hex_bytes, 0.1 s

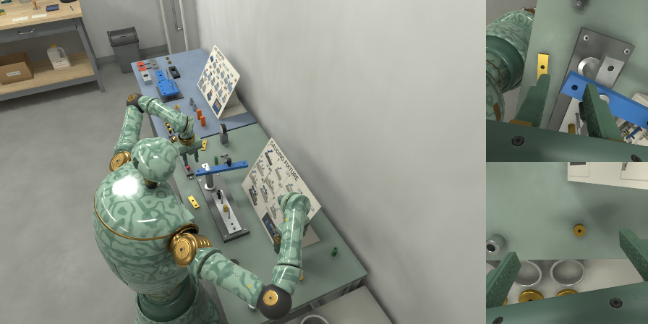R 151 1041 625, 1 100 -1, 81 0 58, 110. L -248 1052 1043, 2 100 -2, 89 -1 46, 38. Base. Camera 1252, -1 71 70, 100 2 0

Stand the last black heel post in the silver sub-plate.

8008008008008008000009198128817FA800831A81800800800
